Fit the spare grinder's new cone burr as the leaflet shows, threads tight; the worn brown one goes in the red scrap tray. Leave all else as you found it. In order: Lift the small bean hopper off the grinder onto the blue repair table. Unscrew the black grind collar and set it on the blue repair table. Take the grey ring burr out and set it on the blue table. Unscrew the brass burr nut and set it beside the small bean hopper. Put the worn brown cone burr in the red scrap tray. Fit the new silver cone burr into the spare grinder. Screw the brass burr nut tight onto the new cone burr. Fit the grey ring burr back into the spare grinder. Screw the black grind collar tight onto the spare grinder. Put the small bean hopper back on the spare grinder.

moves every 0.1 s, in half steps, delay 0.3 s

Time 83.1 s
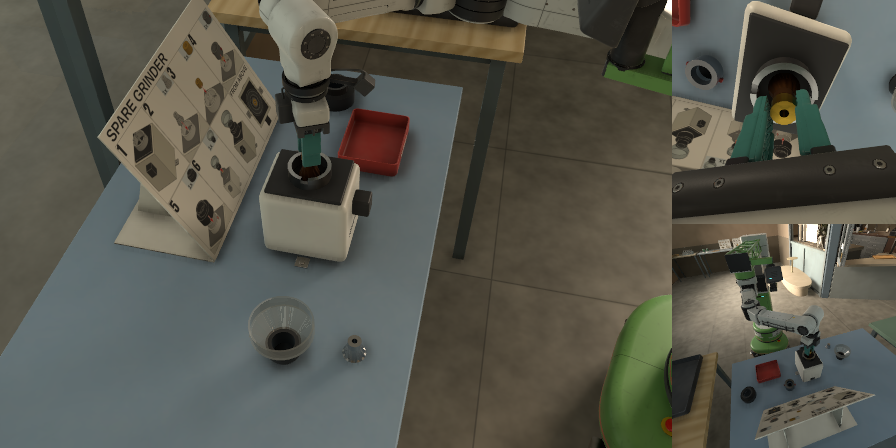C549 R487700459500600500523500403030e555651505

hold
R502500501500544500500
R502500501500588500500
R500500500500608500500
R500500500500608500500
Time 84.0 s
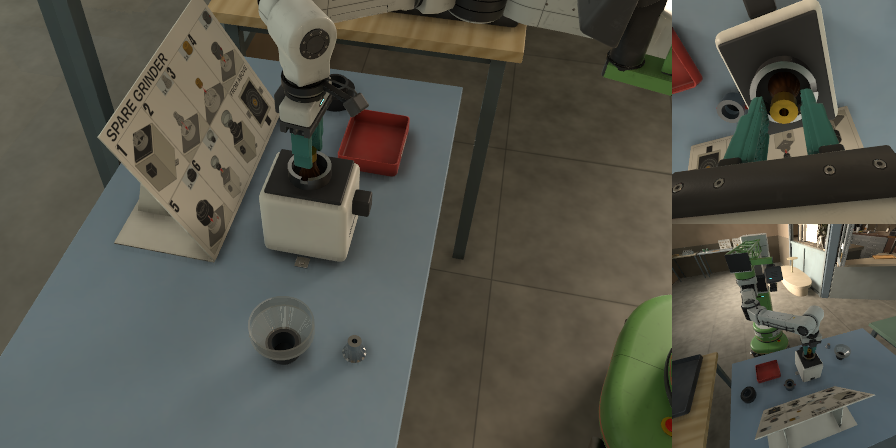C549 R487700459500600500456500410034e555651505

R500500500500608500500
R502500501500608500500
R502498501502610501500
R500498500502610501500
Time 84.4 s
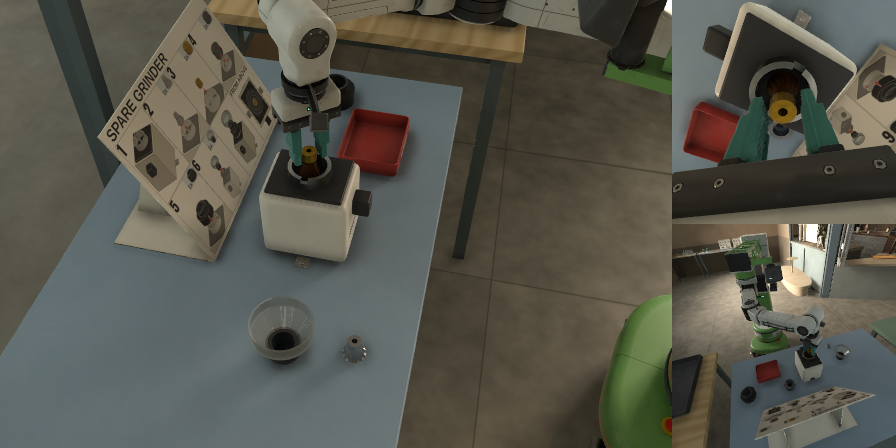C549 R487700459500600500409500458034e555651505

R501500498500608500500
R500500500500608500500
R500500500500608500500
R500498500500610500500
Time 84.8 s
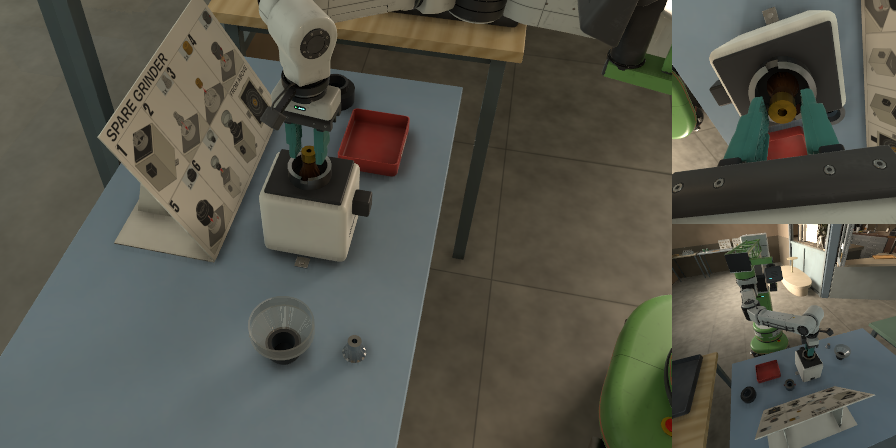C549 R487700459500600500410500543034e555651505

R500498500500610500500
R500498500500610500500e500506500
R501500498500608500500
R502500501500608500500
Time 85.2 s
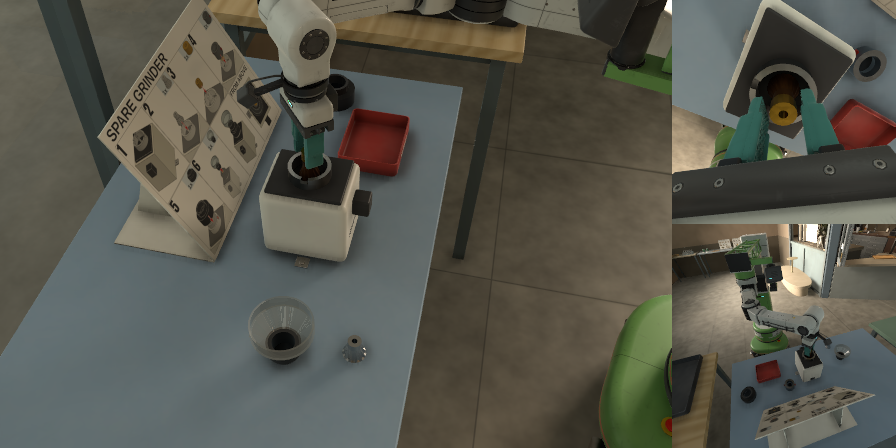C549 R487700459500600500466500594034e555651504

R502498501502608501500
R500498500502610501500
R500500500500610500500
R500500500500602500500
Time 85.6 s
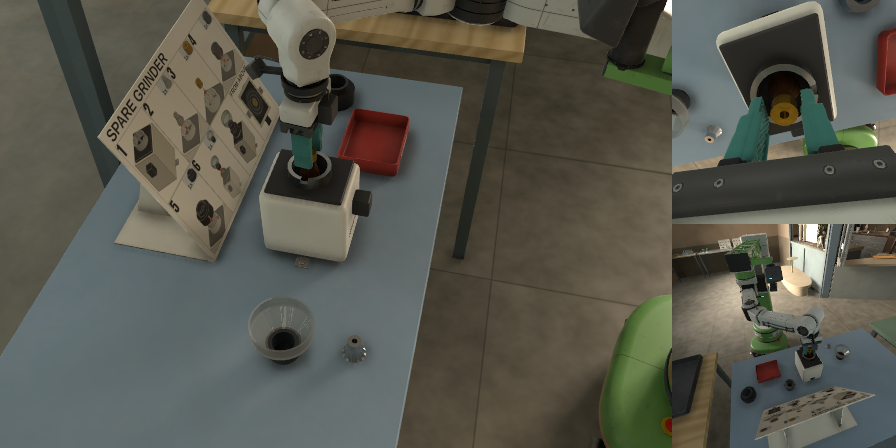C549 R487700459500600500533500594034e555652505

R500500500500566500500
hold
hold
R502498501500500500479
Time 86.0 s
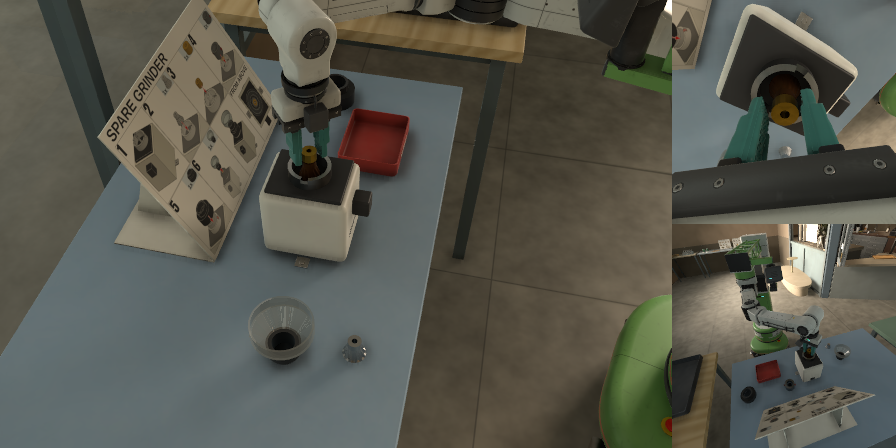C549 R487700459500600500593500536034e555651505

hold
hold
R500500500
hold
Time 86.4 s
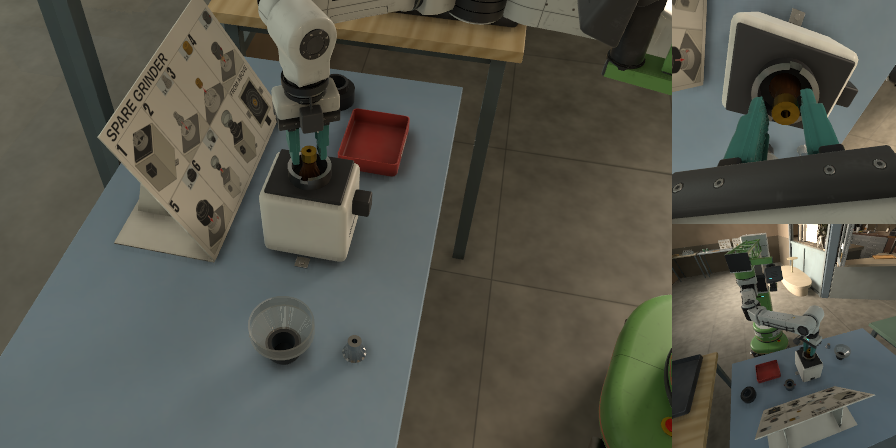C549 R487700459500600500597500525034e555651505

hold
hold
hold
R498500499500454500500
R498500499500410500500
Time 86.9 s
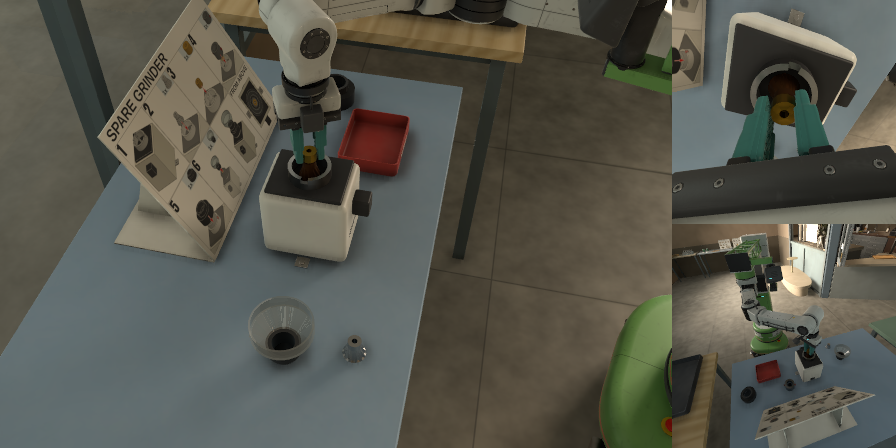C549 R487700459500600500597500525024e555651505

R500500500500390500500
R500500500500388500500
R500500500500386500500
R500500500500386500500
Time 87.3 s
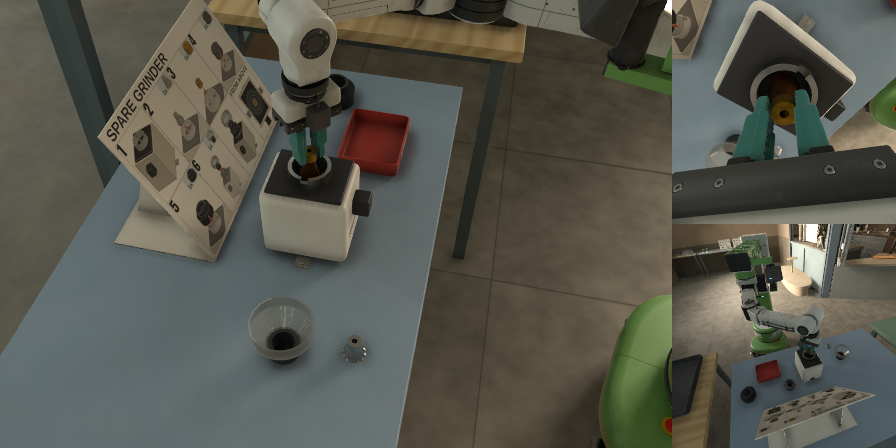C549 R487700459500600500579500561024e555651505

R500500500500388500500
R500500500500388500500
R500500500500388500500
R502500501500388500500
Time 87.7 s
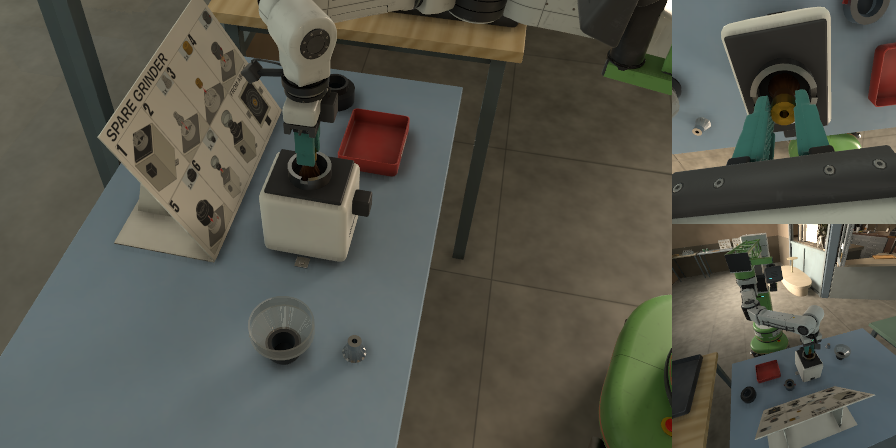C549 R487700459500600500510500599024e555651505

R501500503500388500500
R501500503500388500500
R499500502500388500500
R499500502500388500500
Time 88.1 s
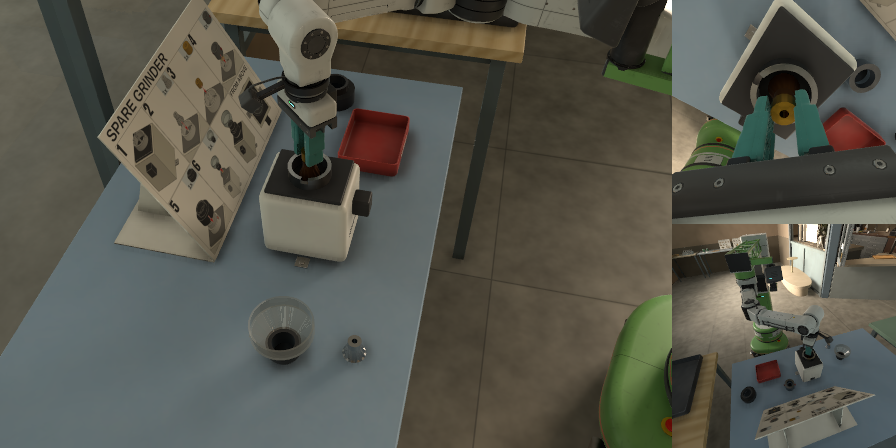C549 R487700458500600500436500577024e555651505

R499500502500388500500
R498500504500388500500
R498500504500388500500
R498498504500388500500e500506500
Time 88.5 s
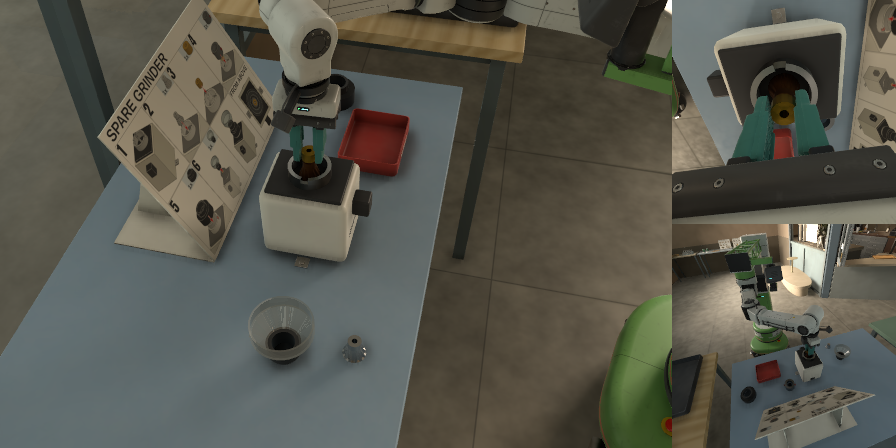C549 R487700458500600500400500507024e555651505

R498498504500388500500
R498496504500388500500
R496496503502388501500
R496494503501396503500
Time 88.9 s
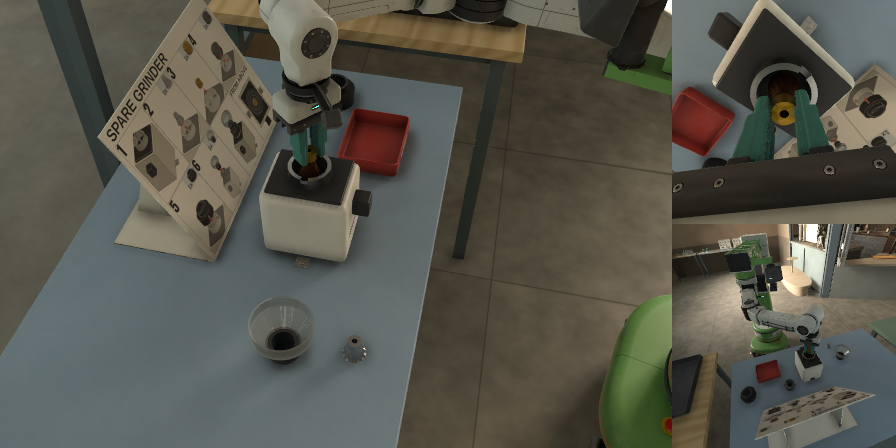C549 R488700458500600499426500433024e555651505

R497496501501434503500
R497496501501474503500
hold
hold
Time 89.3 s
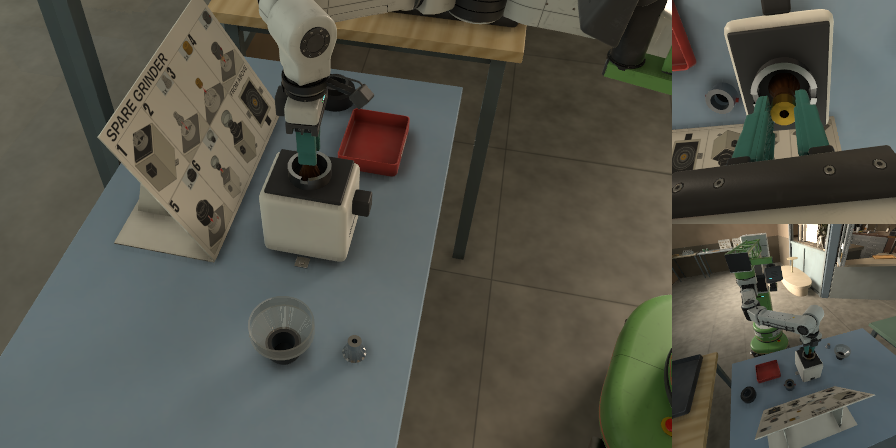C549 R488699459500600500491500400024e555651505

hold
R497484501
R499470497500504500500
R503456481500518500500
R510456455500534500500
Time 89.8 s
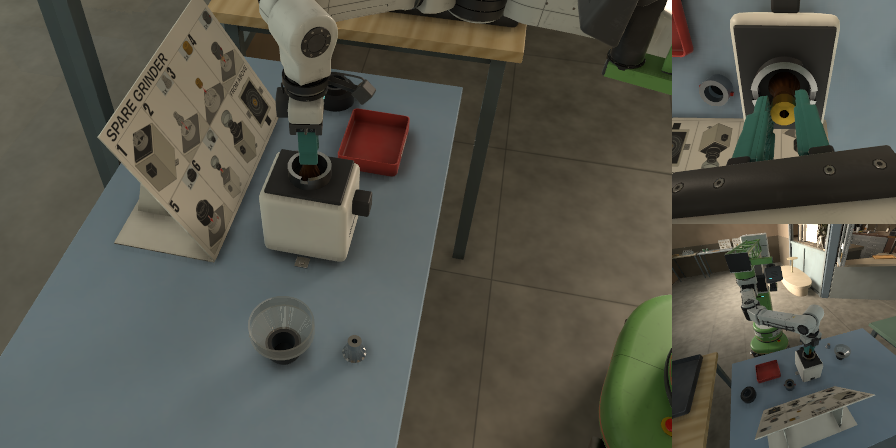C549 R488699459500600500497500400024e555651505

R517476428500546500500
R522506410500554500500
R522536406500556500500
R521554412499556502500
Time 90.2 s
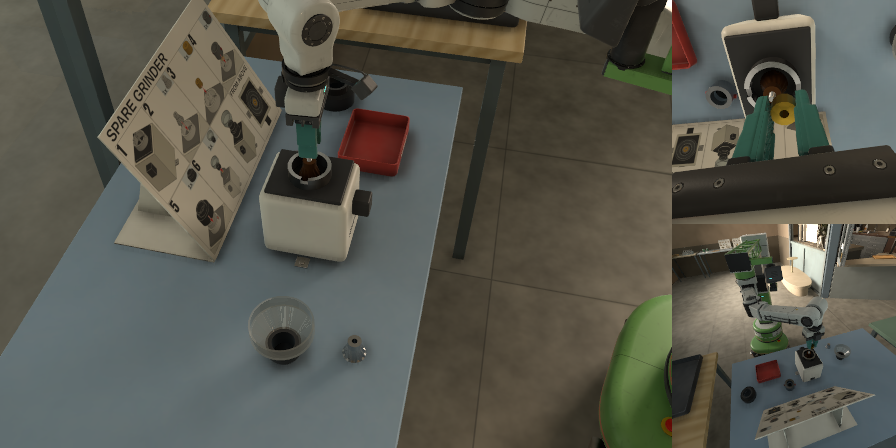C549 R488692455500600500485500401024e555647501

R519572424500556500500
R516580434500556500500
R513590446500556500500
R510594455499556502500
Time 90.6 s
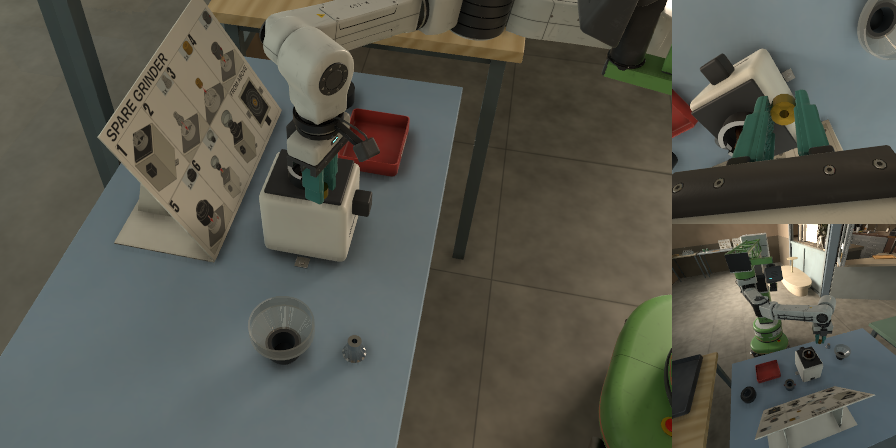C549 R493699434500600500444500417024e553650491

R509598466499556502500
R507600474499556502500
R504600484499554502500
R503594490500548500500
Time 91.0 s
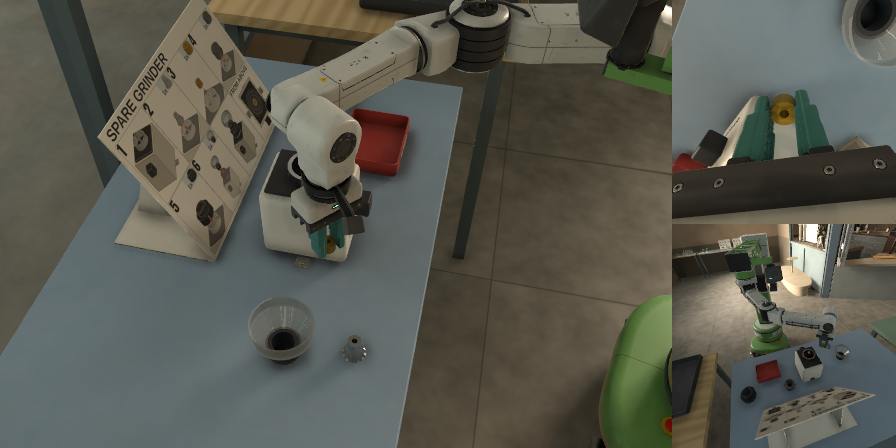C549 R495716424500600500419500442024e552659484

R502578496500532500500
R501558498500516500500
R500538500499506502500
R500528500499502502515
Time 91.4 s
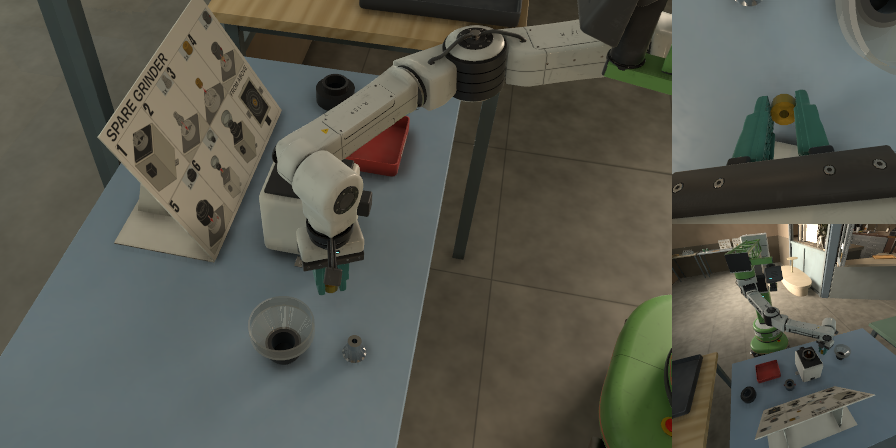C549 R496737421500600500403500476024e553670480

hold
R500504500
hold
hold
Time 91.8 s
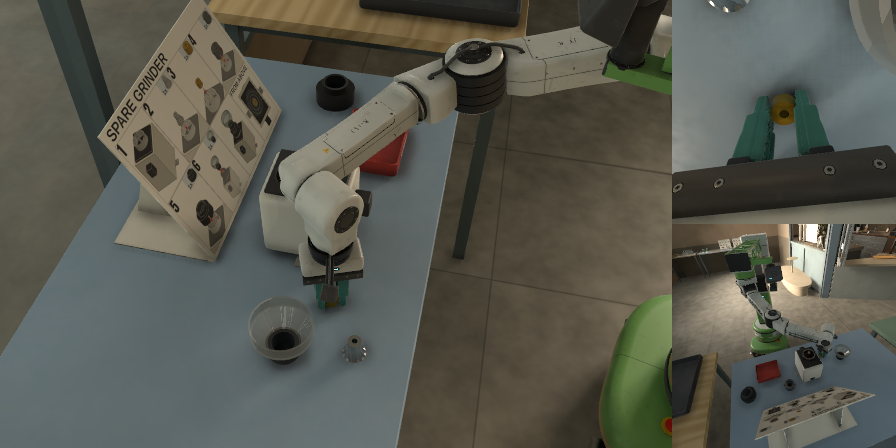C549 R496747420500600500401500484024e553675479

hold
hold
hold
R500476500500502500500
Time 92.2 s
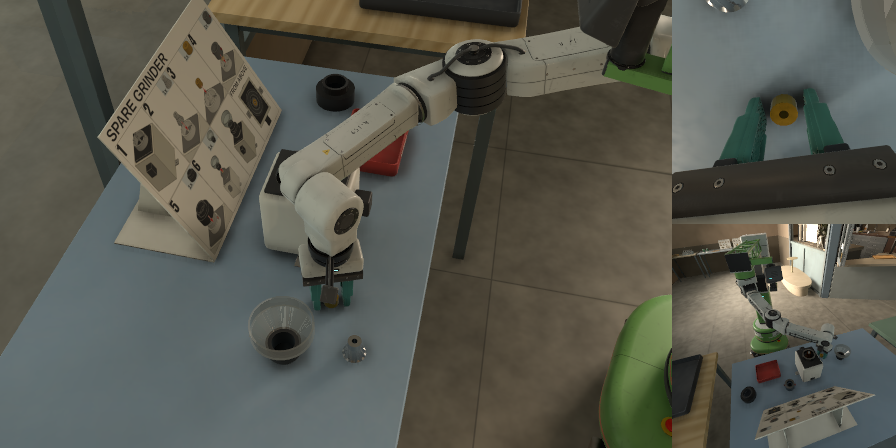C549 R496747420500600500401500484039e553676478

R500450500498508504500
R496422503494528515500e493468544
R492406507492550528497
R488394514487562534500
R487394520482564534500
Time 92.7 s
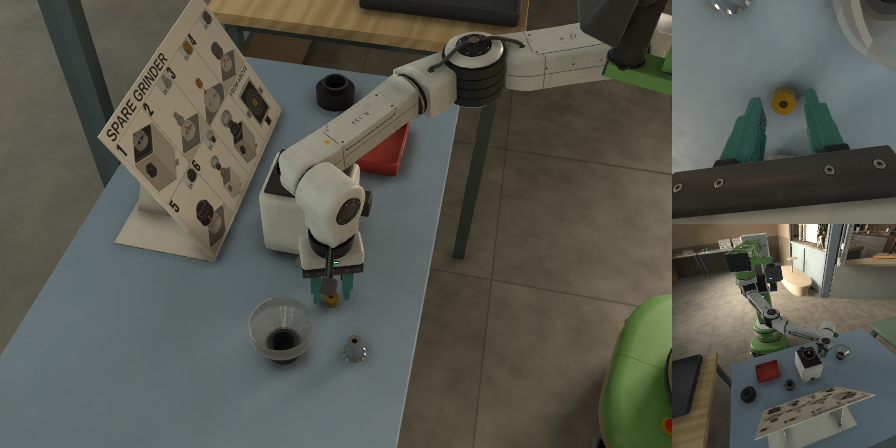C549 R496741420497600499401497488039e553673480

R486398531476564533500
R485400542474564534500
R483404554470562532500
R483412563465560532500
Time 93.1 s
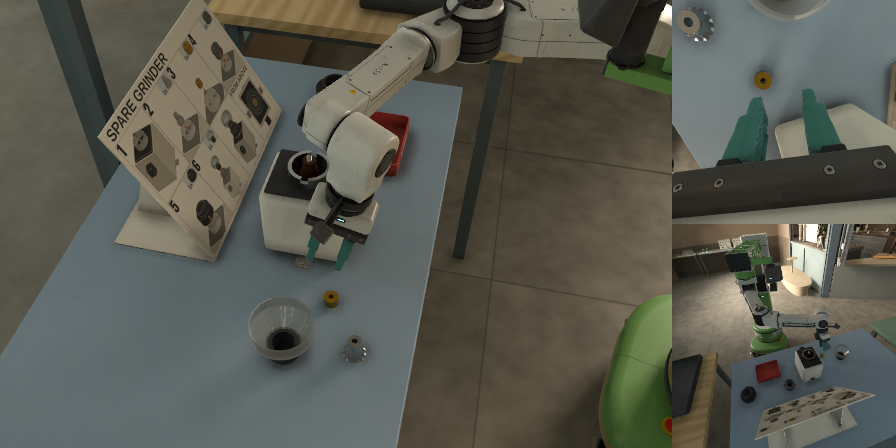C549 R494719424473596496408476532036e553663495

R482424574461556532500
R482436583457554530500e540502597
R479456593453552530500e544526597
R481478594451550529500
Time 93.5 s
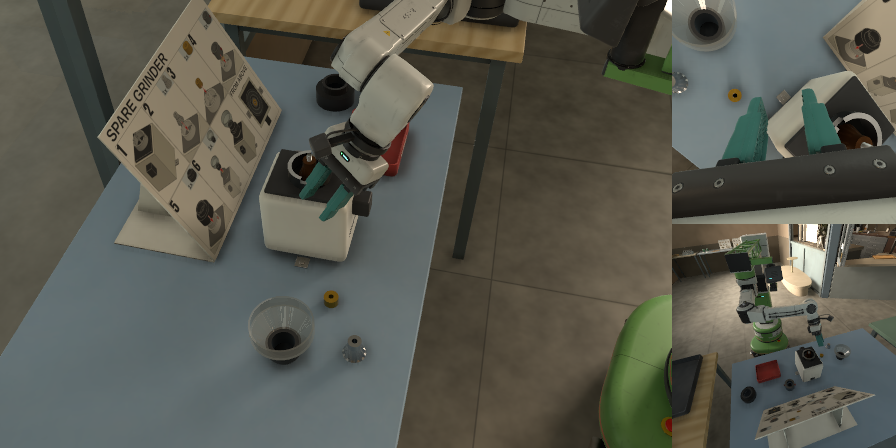C549 R491702433451587492434469569036e557653511

R484510575458540525500
R488538548466530518500
R494546524478516511500
R500538509493506505500
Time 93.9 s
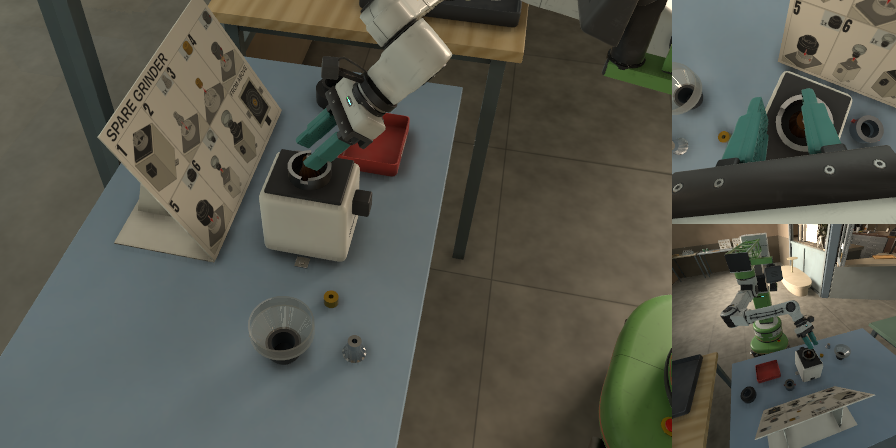C549 R486693454428569489475489596036e566657531

R500522500
hold
R500502500
hold
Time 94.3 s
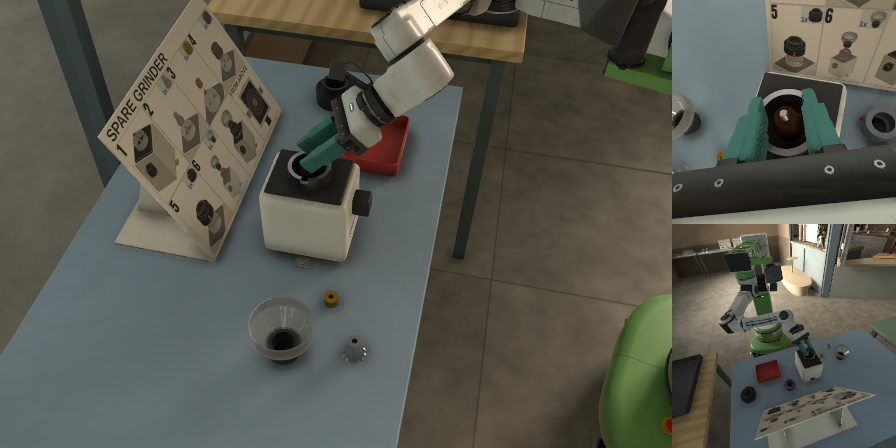C549 R485700458422562488485500599036e571668538

hold
R500498500500500500477
hold
hold
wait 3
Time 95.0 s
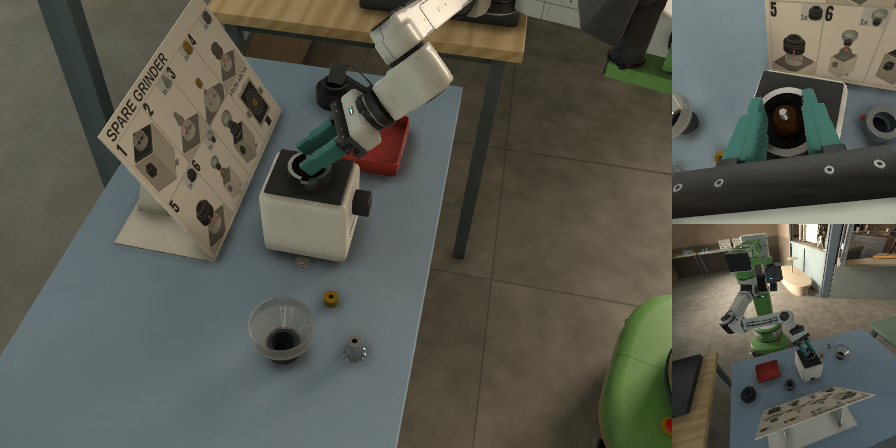C549 R485702458422562488485500599036e571669538

hold
hold
R502492501500500500490
R502478501
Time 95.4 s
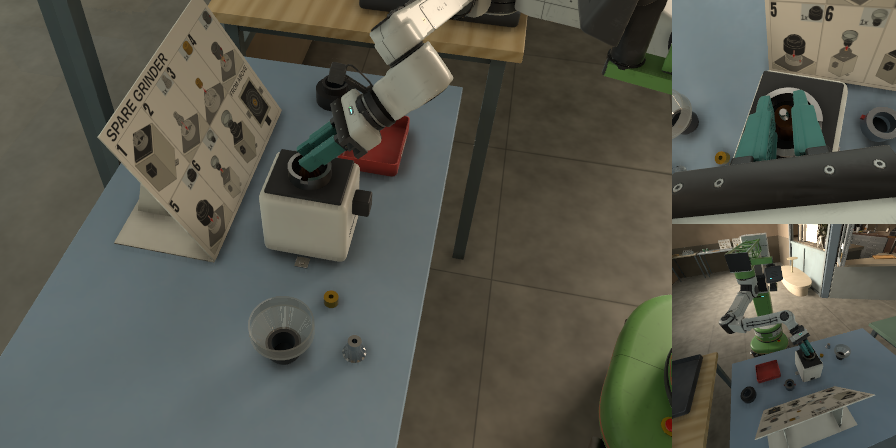C549 R485702458422562488485500599020e571669538

R500464500
R500456500
R500452500
R502446501
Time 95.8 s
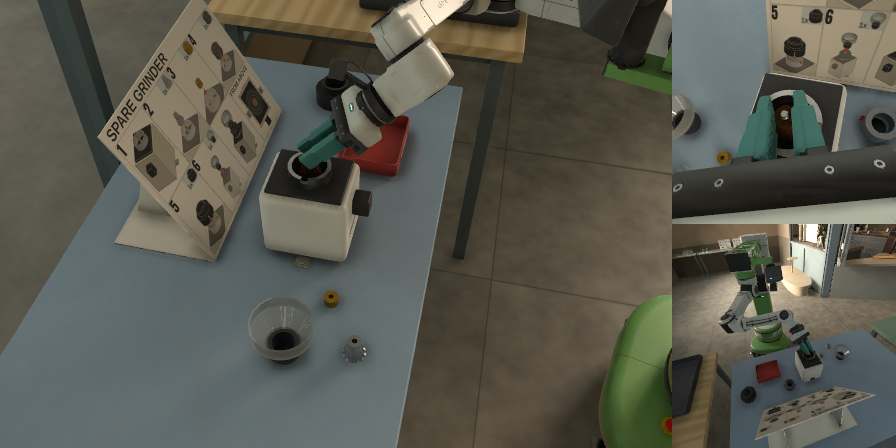C549 R485699458423562488485500599020e571668538

R506444510500502500500
R515446528500508500500
R526466550500512500500
R538500574500514500500
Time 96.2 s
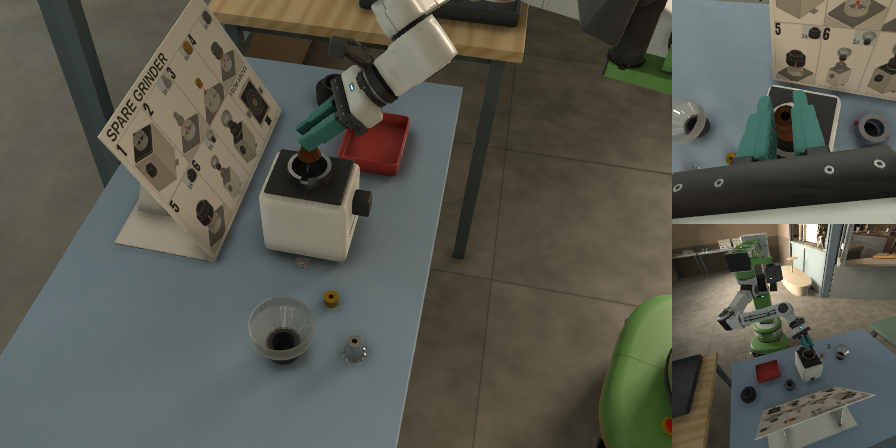C549 R485689458423562488485500599020e570663538

R545532587500514500500
R546548589500516500500
R546556585500516500500
R545562582500516500500e562532550
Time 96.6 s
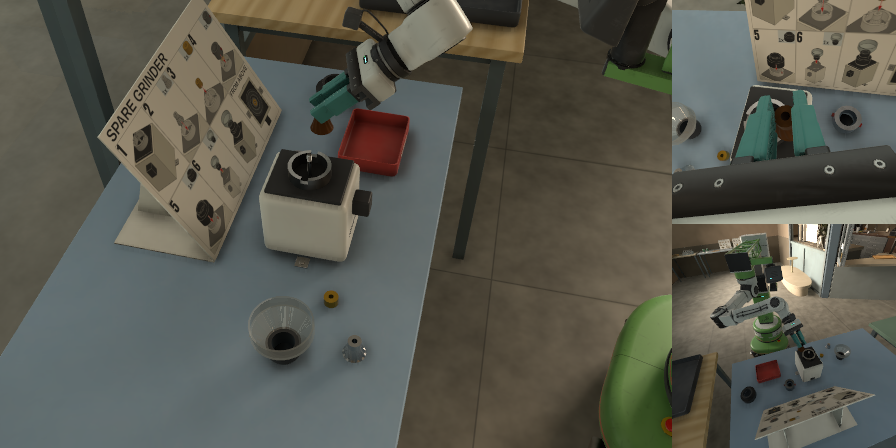C549 R491685471422562495493500600020e575659544

R542566580500516500500
R541566578501516498500
R542568576501514498500
R542570576500514500500
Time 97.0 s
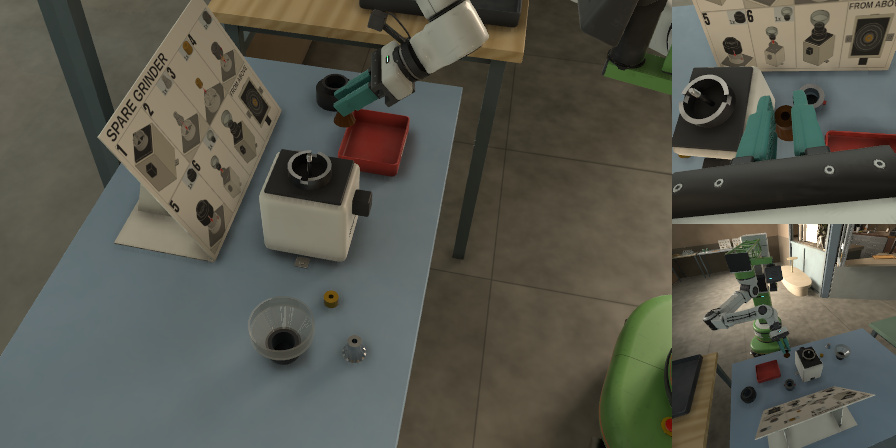C549 R501697488421562503504500600020e588666556

R540574575500516500500
R538574570500516500500e562542519
R533568558500514500500e553534514
R524558544500510500500
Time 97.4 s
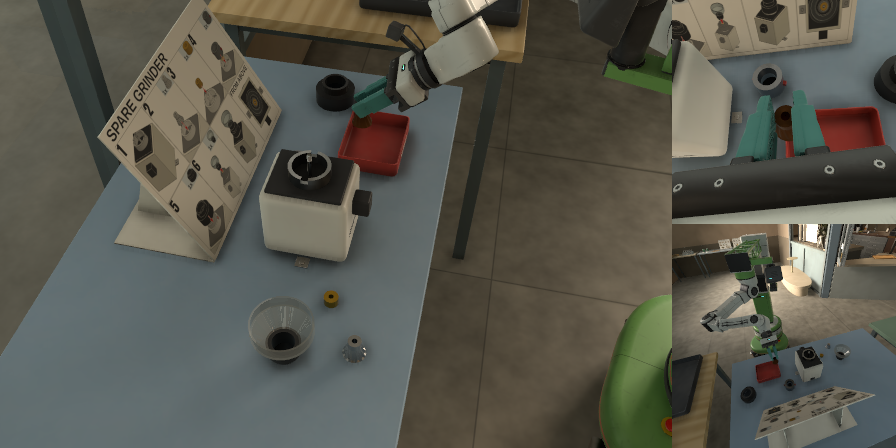C549 R509712504422562512515500599020e602675564

R516540526500508500500
R507518513
hold
hold
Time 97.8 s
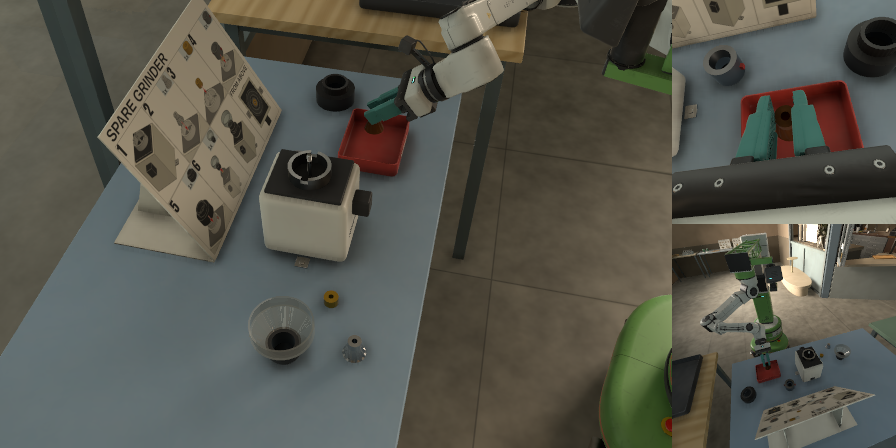C549 R515725515424562519524500597020e614683567

hold
R499518497
R498538499
R500546500
R502540501
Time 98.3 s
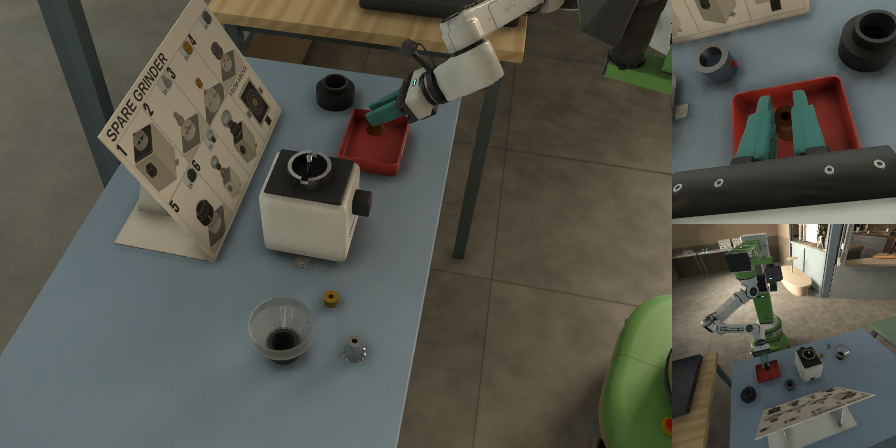C549 R515727516424562520525500597020e615685567

R501532498
R500524500500500500517
R500512500
hold
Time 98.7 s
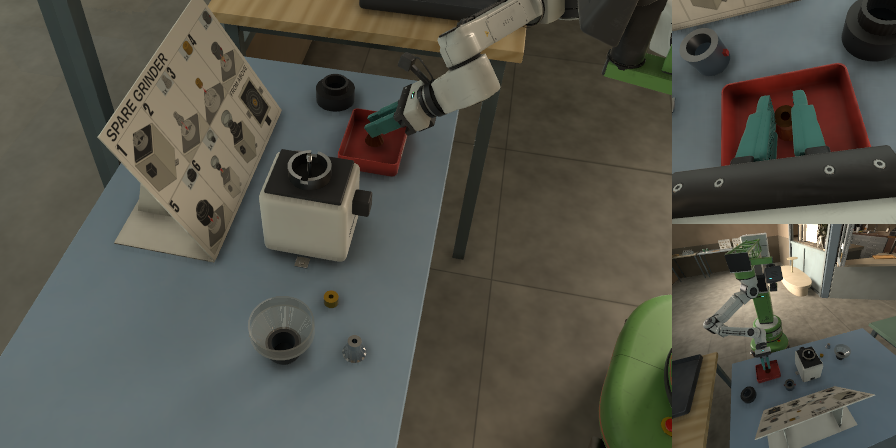C549 R515735516424562520525500597020e616690566

hold
hold
hold
hold
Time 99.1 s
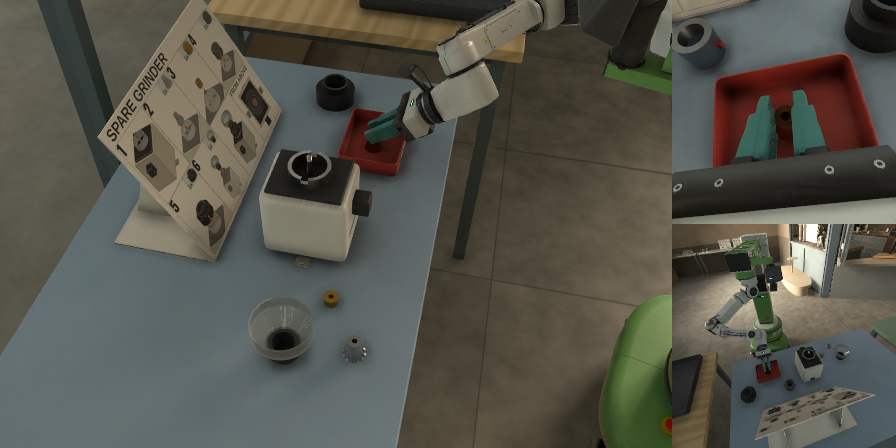C549 R515738516424562520525500597020e617692565

hold
R500476500e495480506
R501450498500498500500e490462511
R498422486500492500500
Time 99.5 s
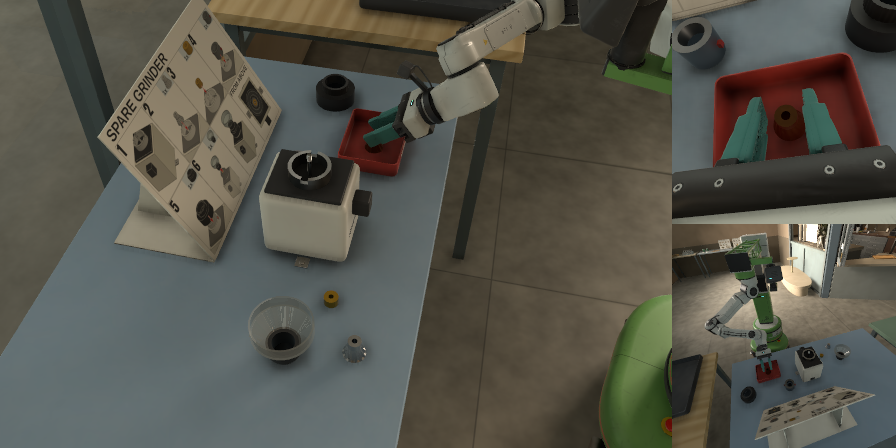C549 R515738516424562520525500597037e617693565

R497406467500486500500
R494406443500484500500
R492416424500482500500e446448487
R489430409500482500500e434456479
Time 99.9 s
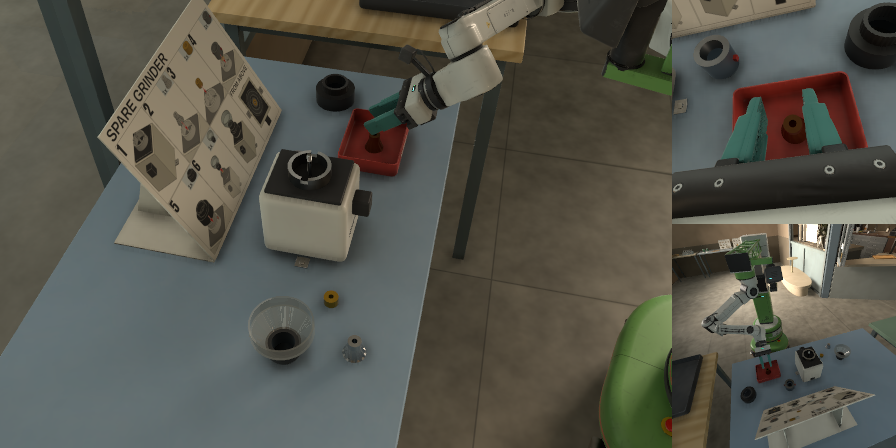C549 R515727514423562517522500598037e615686567

R489440400500482500500e427464471
R488452392500482500500e424474465
R489458391500482500500e420474454
R489466386500482500500
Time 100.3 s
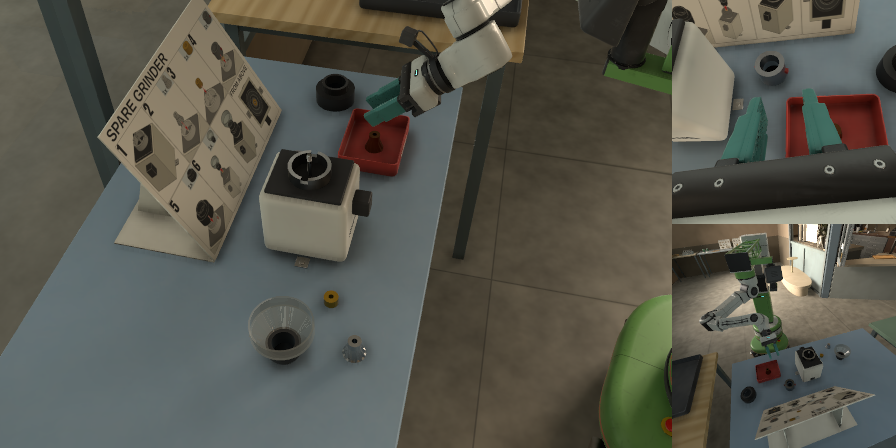C549 R513710498422562507509500600037e605676565

R489472386499482502500
R488478385499482502500
R488482384499482502500
R489488382500480500500
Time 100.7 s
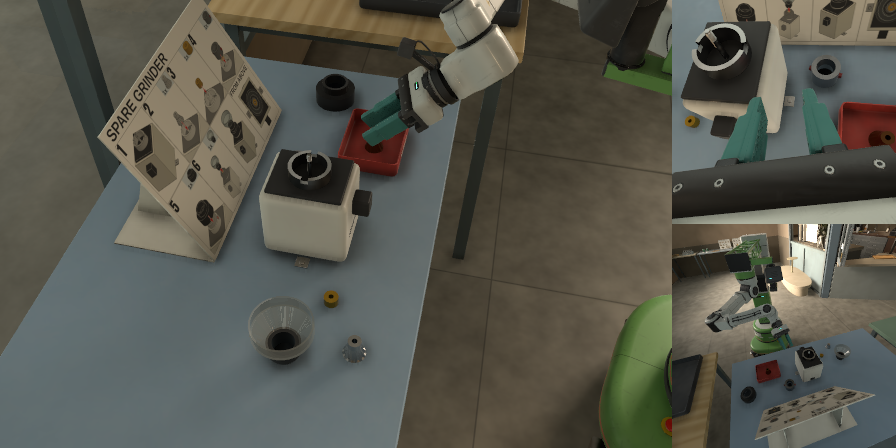C549 R511702474422562497496500600037e588670556

R491494383500482500500e438490425
R490500384499482502500e444490421
R489506382499482502500e449500417
R490516384500482500500
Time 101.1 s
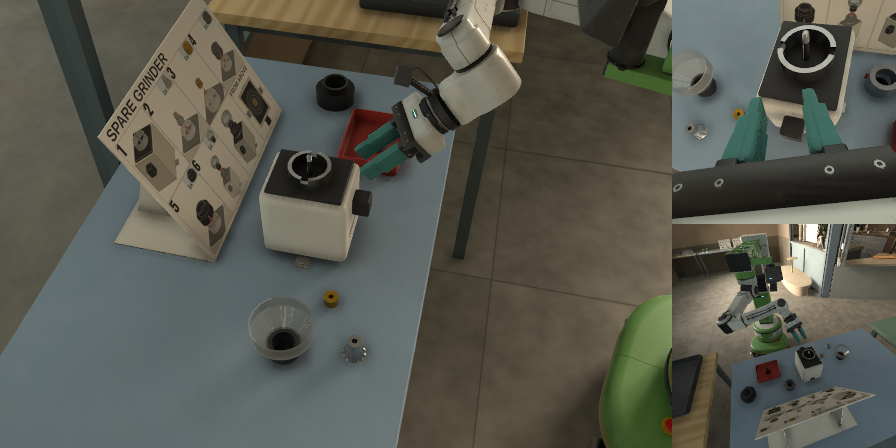C549 R508699450423562487483500599037e573669541

R492524385500480500500
R492532390499480502500
R490542393499482502500
R493558401500482500500
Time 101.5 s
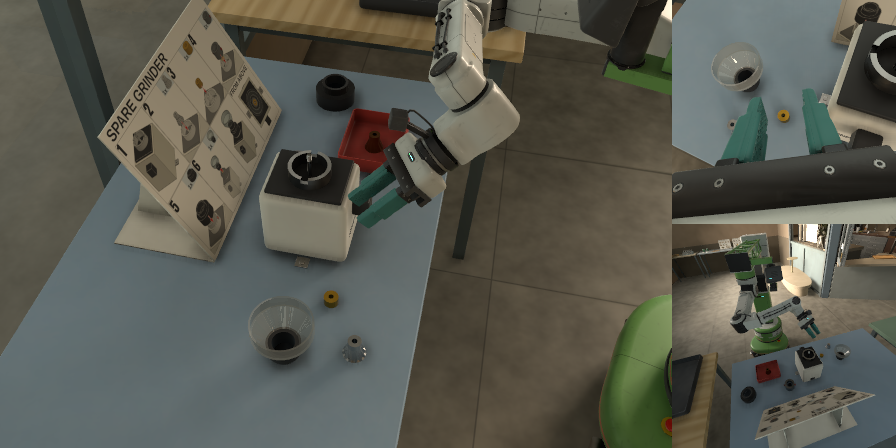C549 R506701426425562477471500596037e562669524

R494570411499482502500
R496584430499482502500e497544458
R497590449499482502500e503544472
R499578472500486500500
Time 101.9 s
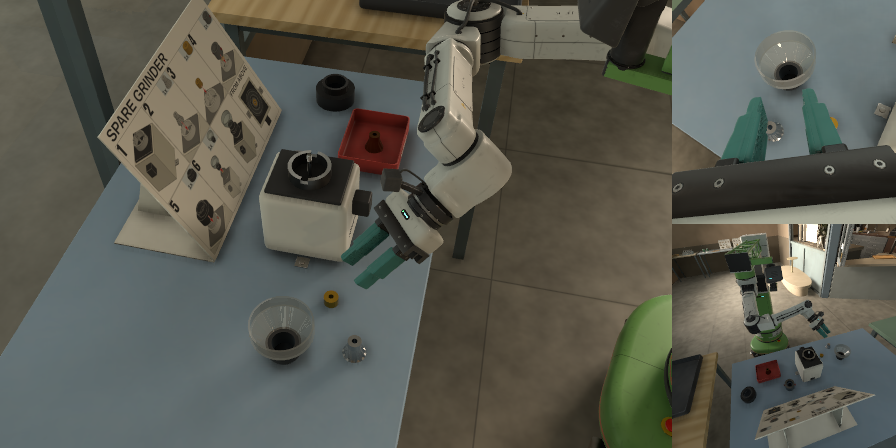C549 R505709407428561468460500592037e557674508

R501560489498490499500
R501532498
R502512501500498500500
hold
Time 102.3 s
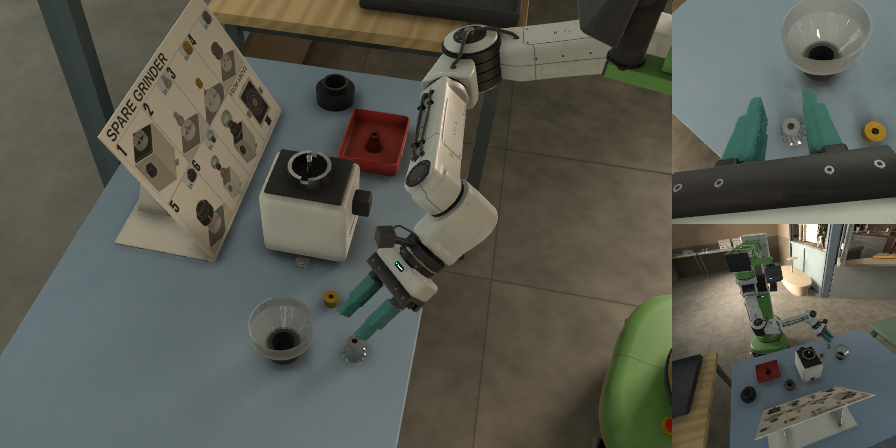C549 R504728395432561459449500586037e557683501

hold
R497518501
R496536503
R499542502
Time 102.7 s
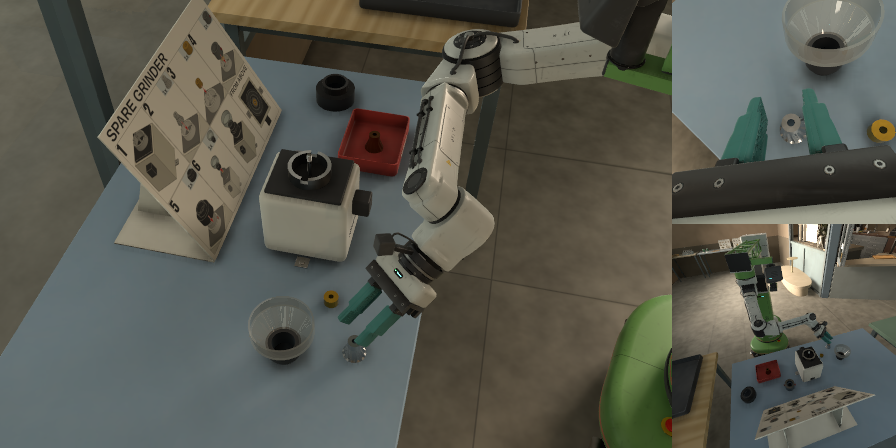C549 R504731395433561458447500585037e558685501

R500532500
R500518500
hold
hold
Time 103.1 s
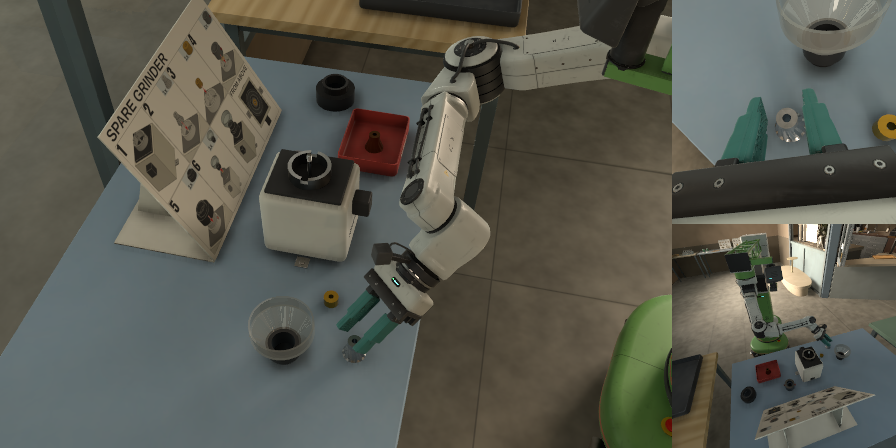C549 R504737395433561458447500585037e559689501

R500500500500500500476
hold
hold
hold
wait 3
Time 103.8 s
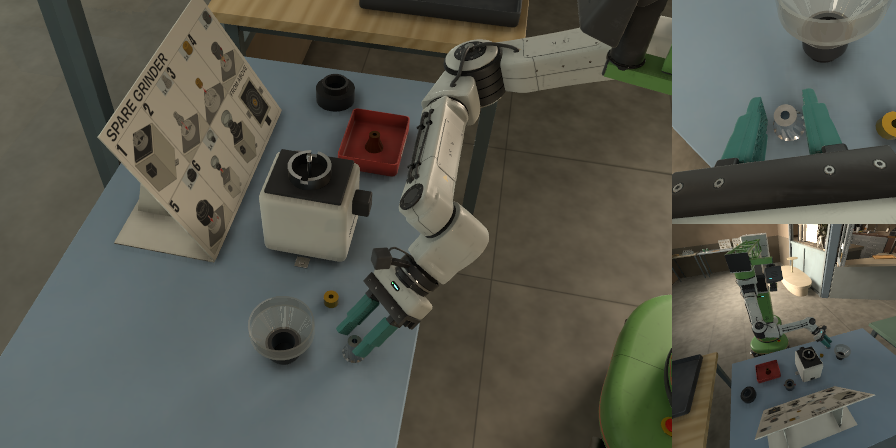C549 R503739395433561458447500585037e559690500

hold
hold
R502498501500500500490
hold
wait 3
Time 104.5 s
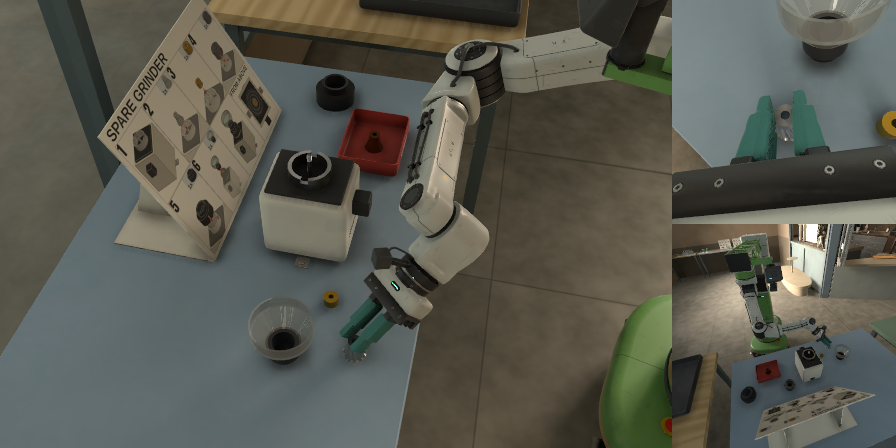C549 R504739395433561458447500585020e559690501

hold
R499478502
R497454505500502500500e492470507
R492432525500508500500e492458520
R488424545500512500500e495458531
R480420564500514500500e499456545
R478422572500514500500e504456549
